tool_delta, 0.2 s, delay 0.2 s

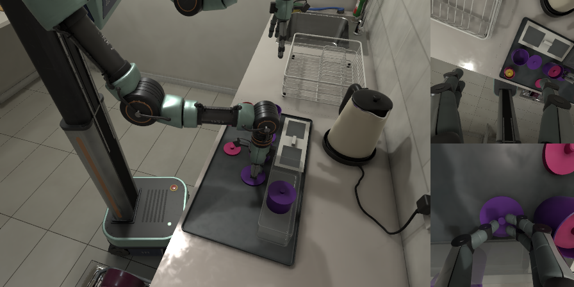R 130 697 528, 0 100 0, 31 0 95, 10, tips 0 -14 146, 12 13 147, -12 13 147. L 215 435 891, 0 100 0, 0 0 -100, 126, tips 0 75 145, 12 -74 147, -12 -74 147. Base. Camera 726, 0 73 69, 100 0 0

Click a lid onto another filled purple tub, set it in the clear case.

R500500501500500500490t500504500i500496500m500496500 L500500500500500500500 B500500500
